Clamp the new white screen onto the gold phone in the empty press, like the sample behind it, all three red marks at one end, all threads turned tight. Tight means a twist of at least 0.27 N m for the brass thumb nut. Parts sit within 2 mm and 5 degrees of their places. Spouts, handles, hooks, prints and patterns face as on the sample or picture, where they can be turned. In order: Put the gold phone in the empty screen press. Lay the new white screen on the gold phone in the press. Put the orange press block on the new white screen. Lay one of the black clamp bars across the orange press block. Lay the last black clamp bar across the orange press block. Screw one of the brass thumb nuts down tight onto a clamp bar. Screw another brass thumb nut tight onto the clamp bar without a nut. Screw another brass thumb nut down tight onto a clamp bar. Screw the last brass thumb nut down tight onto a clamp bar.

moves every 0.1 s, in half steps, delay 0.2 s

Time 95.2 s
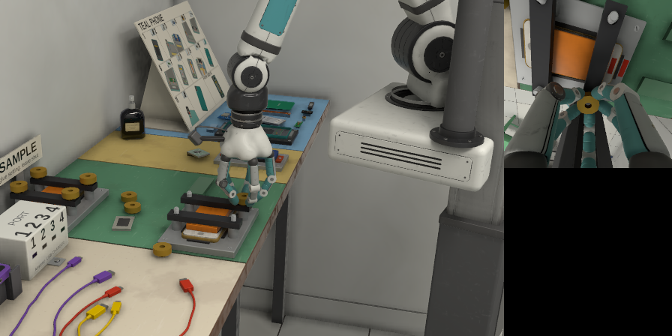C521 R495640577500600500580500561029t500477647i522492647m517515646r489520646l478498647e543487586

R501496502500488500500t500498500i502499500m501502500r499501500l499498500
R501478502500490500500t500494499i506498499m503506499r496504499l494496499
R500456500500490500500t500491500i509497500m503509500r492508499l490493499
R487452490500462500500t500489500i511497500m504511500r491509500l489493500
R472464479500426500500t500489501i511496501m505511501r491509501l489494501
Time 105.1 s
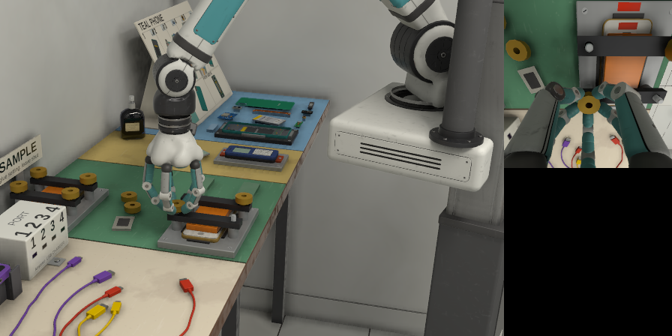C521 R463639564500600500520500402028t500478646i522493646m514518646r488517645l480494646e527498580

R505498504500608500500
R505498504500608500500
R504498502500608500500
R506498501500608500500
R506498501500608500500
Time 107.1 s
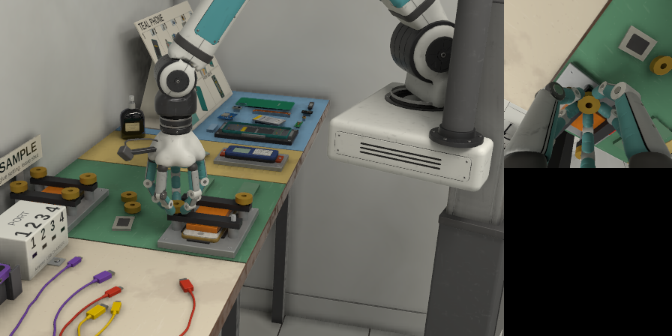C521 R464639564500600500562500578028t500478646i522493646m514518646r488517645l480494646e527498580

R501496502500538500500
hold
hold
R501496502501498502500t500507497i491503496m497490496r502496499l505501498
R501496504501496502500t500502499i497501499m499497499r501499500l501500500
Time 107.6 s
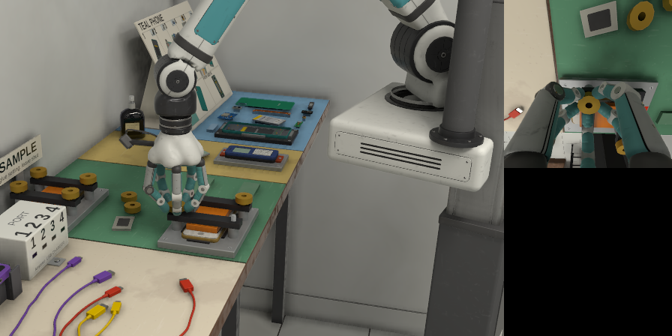C521 R463639564500600500591500542028t500478646i522493646m514518646r487517645l480494646e527498580

R501496504500494500500t500499500i501500500m501500500r500501500l499500500
R502498503500484500500m501500500
R502498503500450500500t500499500i501499500m501500500r500501500
R501498502500414500500i501499500m501500500l500500499
R501498502500396500500t500498499i502499500m502502499r499502499l498500499
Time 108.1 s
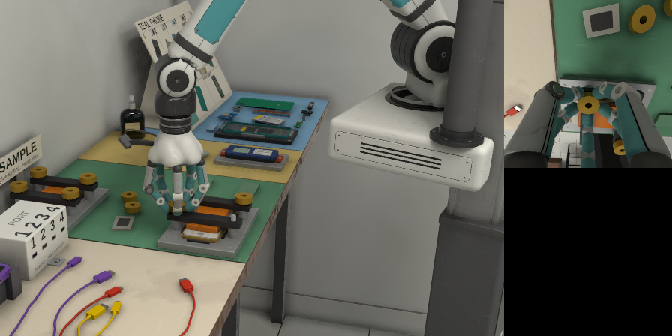C521 R463639564500600500586500551031t500476647i523493646m514520647r486518646l478493646e527498580

R504498502500392500500r499502499
R504498502500392500500t500498500i501500500m501501500r499502499
R503498500500392500500r499501500
R503500500500392500500l499500500
R503500500500392500500r500500501l498500501
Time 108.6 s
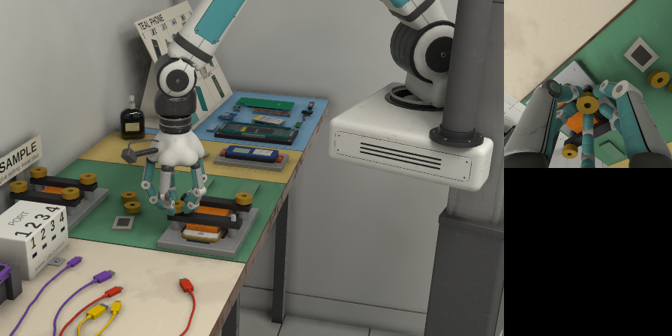C521 R463639565500600500508500600036t500474646i525492646m516522646r485521645l476492646e527498580

R503498500500392500500
R503498500500392500500t500499500i501500500r500501501
R503498500500392500500m501501500l499499500
R503498500500392500500r499501500
R503498500500394500500
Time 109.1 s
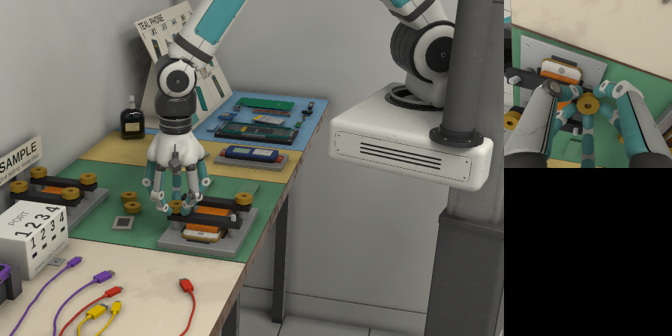C521 R463639565500600500421500561037t500473646i525492646m516521647r485521646l475492646e527498580

R503498500500394500500
R503498500500392500500
R501498502500392500500
R501498502500392500500
R503498500500392500500
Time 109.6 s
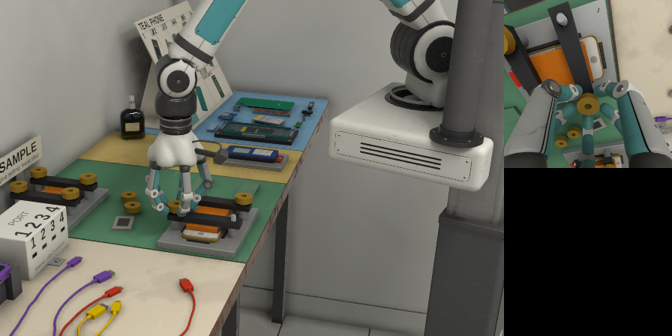C521 R463639564500600500406500467039t500473646i526492646m516522647r484522646l474491646e527498580

R503498500500392500500
R503498500500392500500
R503498500500392500500
R503498500500394500500
R503498500500394500500
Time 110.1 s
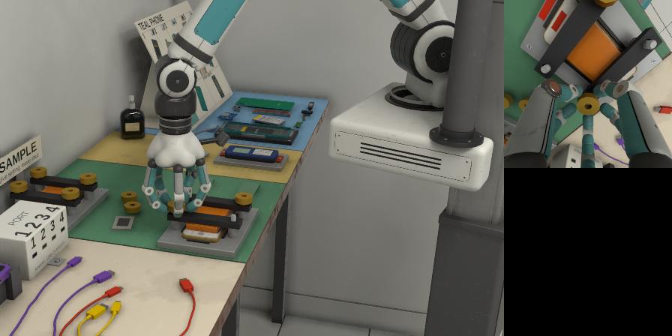C521 R463639565500600500477500403039t500473646i526492646m516522647r484522646l474491646e527498580

R503498500501392502500
R503498500501392502500
R503498500500392500500
R501498502500392500500
R501498502500392500500
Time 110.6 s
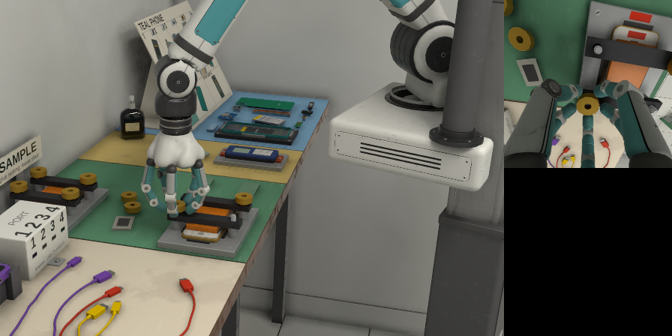C521 R463639564500600500569500427039t500473646i526492646m516522647r484522646l474491646e527498580

R503498500500394500500
R503498500500420500500
R503498500500462500500
hold
hold
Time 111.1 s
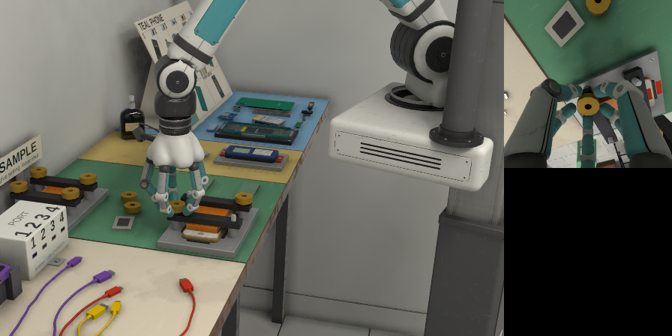C521 R463639564500600500600500504039t500473646i526492646m516522647r484522646l474491646e527498580

R504498502498502501500t500502500i499500500m499498500r501499500l501501500
R504498502498504501500t500505500i496501500m497496500r503497500l504501500
R503496500500508500500
R503496500500516500500t500505500i496501500m497496500r503496500l504501500
R503498500500550500500t500499500i496501500r502496500l504502500
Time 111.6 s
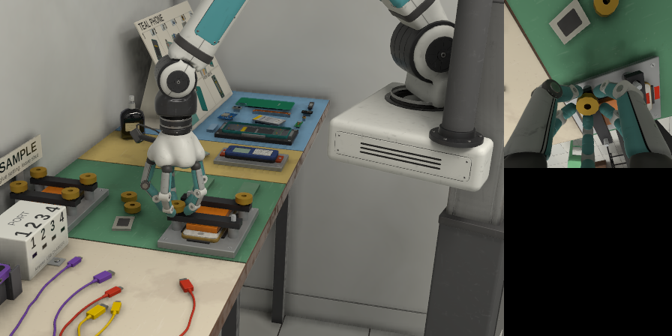C521 R463639565500600500600500503034t500475647i524492646m515520647r485521646l476492646e527498580

R503498500500586500500t500503498i497501498m497496497r502497498l503501498
R503498500500604500500t500507496i493502496m494493495r504494496l508502496
R503500500500608500500t500510495i490504494m492490493r506491494l511503494
R503498500500608500500t500509496l510503495
R503496500500608500500i491503496m493491495
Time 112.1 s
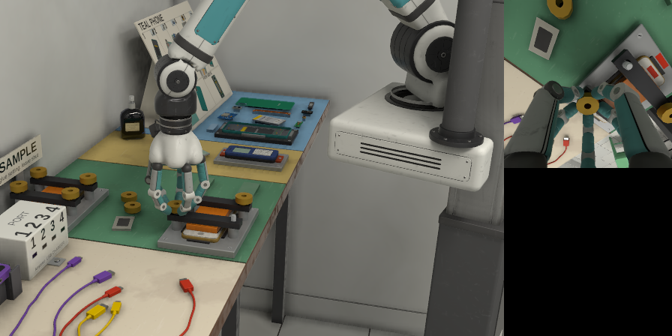C521 R463639564500600500582500442029t500477646i521493645m514518646r487518646l478493646e527498580

R503496500500608500500
R503496500500608500500
R503496500500608500500
R503496500500608500500
R504496502500608500500
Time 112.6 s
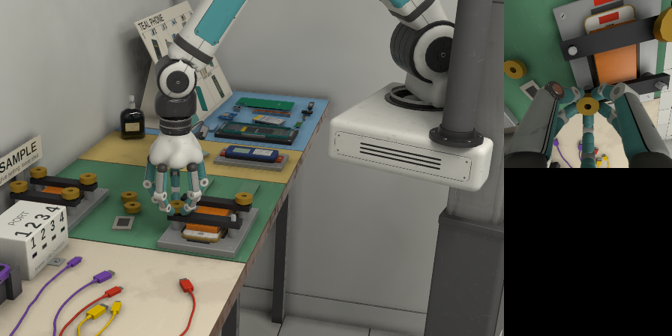C521 R463640564500600500496500400029t500477646i520493645m513518646r487518646l479493646e527498580

R504496502500608500500
R504496502500608500500
R503496500500608500500
R503496500500608500500
R504496502500606500500
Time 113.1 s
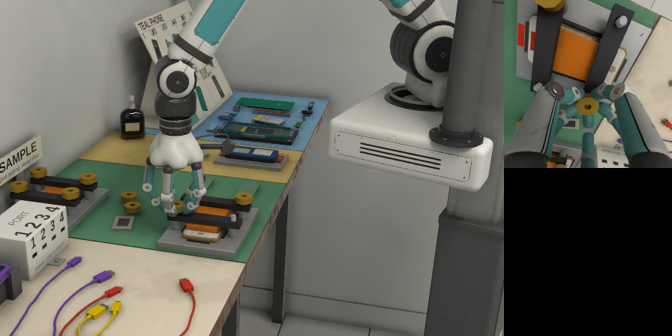C521 R463640564500600500414500449029t500477646i520494645m513518646r488518646l479493646e527498580

R504496502498608501500
R504496502500608500500
R504496502500608500500
R503496500500608500500
R503496500500608500500
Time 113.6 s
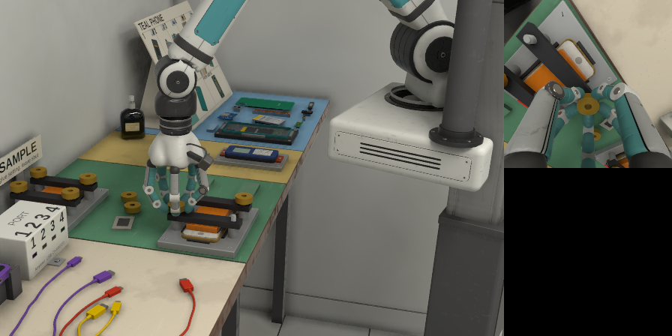C521 R463640564500600500410500544029t500478646i521493646m514518646r488518646l479493646e527498580

R503496500500608500500
R504496502500608500500
R504496502500608500500
R503496500500608500500
R503496500500608500500r504492495l509502495
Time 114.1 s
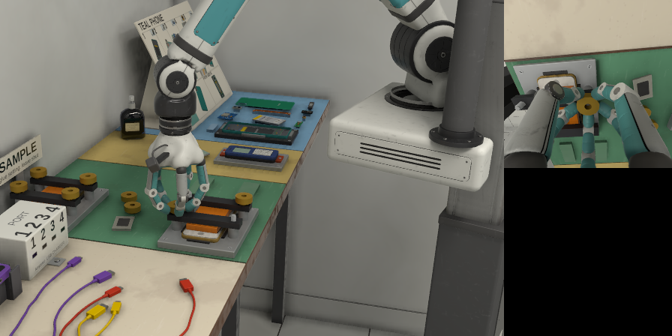C521 R463640564500600500489500599029t500477646i521493646m514518646r488518645l479493646e527498580

R503496500500608500500
R503496500500606500500
R503494500500606500500
R503494500501580502500
R503496500501538502500
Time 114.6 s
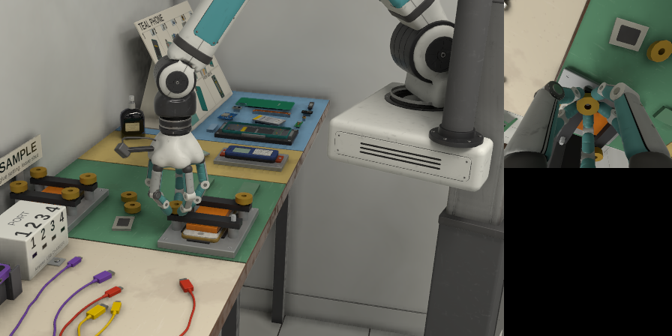C521 R463640564500600500577500564029t500477646i521493646m514518646r487518645l479493645e527498580

R503494500500510500500
hold
Ri492503496r504493497l509502496
R503494500500498500500t500504498i496501498m497496497r502496498l504501498
R503494500500496500500t500499500i500499500m500500501r500500499l499500500
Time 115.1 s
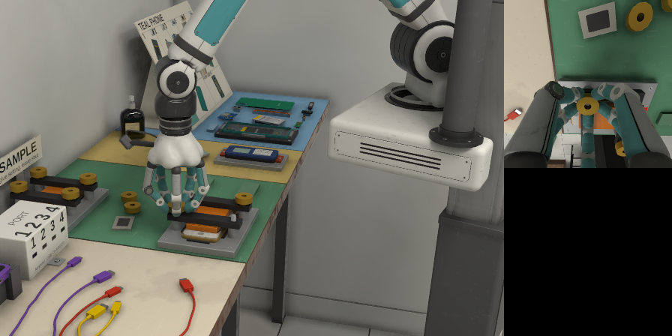C521 R463640565500600500591500541029t500477646i521493646m513518646r487518645l479493645e527498580

R503496500500494500500i501500500m501500500r500501500
R503496500498492501500t500499500i501500500m501500500r500501500
R503496500500466500500t500499500i501500500m500501499r500501500l499500500
R503498500500426500500t500498500i501499500m501501500r499501500
R503498500500400500500m501501500l498500500
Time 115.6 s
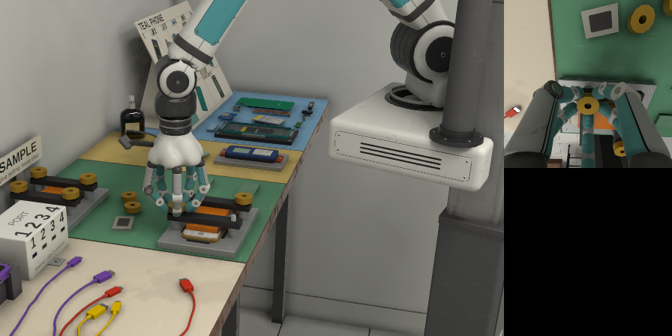C521 R463639564500600500588500548032t500476646i523493646m515520647r487519646l477492646e527498580

R504498502500394500500m501501500
R504498502500394500500l500500499
R503498500500392500500i501500500l500499500
R501498502500392500500m501501500r499501500l499500500
R503498500500392500500i501499500l499500501
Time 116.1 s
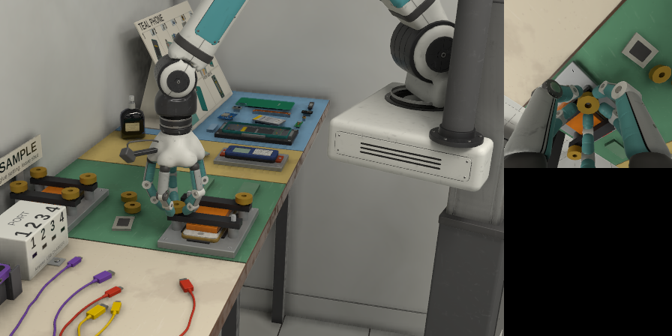C521 R463639565500600500516500599035t500474646i524492646m515521646r486520646l476492645e527498580

R503498500500392500500
R503498500500392500500t500499500i501499500r499501501l499500501
R501498502500392500500i501500500
R503498500500394500500l499500500
R503498500500394500500
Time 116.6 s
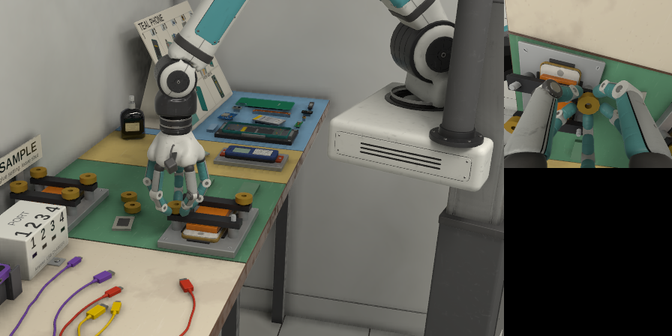C521 R463639564500600500426500567037t500473646i525492646m516522646r485521646l475492646e527498580

R503498500500392500500
R501498502500392500500
R503498500500392500500
R503498500500392500500
R503498500500392500500
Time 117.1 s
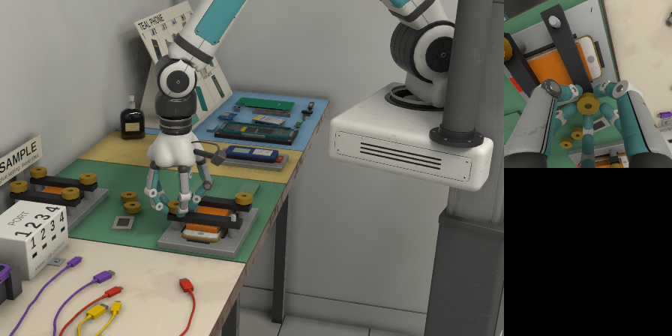C521 R463639565500600500403500475038t500473646i526492646m516522646r484522647l474492646e527498580

R503498500500392500500
R503498500500392500500
R503498500500392500500
R503498500501394502500
R503496500501394502500
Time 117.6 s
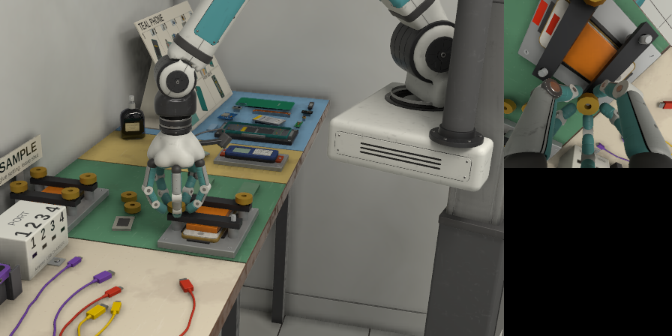C521 R463639564500600500469500405038t500473646i526492646m516522646r484522647l474492646e527498580

R503496500500392500500
R501498502500392500500
R501498502500392500500
R503498500500392500500
R503498500500392500500
